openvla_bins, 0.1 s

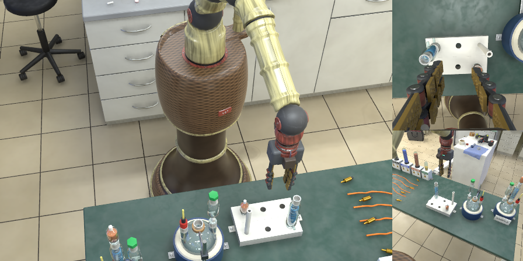R 249 155 1537, 0 66 75, -98 14 -12, 43. Camera 1568, -1 -66 -75

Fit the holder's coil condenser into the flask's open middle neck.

142 133 138 128 128 128 82
